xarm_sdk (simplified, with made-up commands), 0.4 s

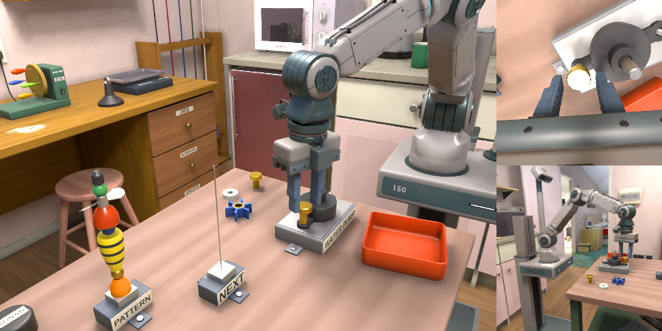R 622 -142 1045, 1 0 -100, -91 41 -1, 39. Base. Camera 1187 113 1395, -76 -50 -41, -54 84 -3
arm.set_servo_cartesian([621.7, -142.2, 1045.4, -179.4, 0.1, -114.2])
arm.set_gripper_position(300)
base.move(0.0, 0.0, 0.0)

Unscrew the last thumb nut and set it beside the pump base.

arm.set_servo_cartesian([621.2, -143.0, 1037.6, -179.4, 0.0, -116.1])
base.move(-0.2, 0.0, 0.0)
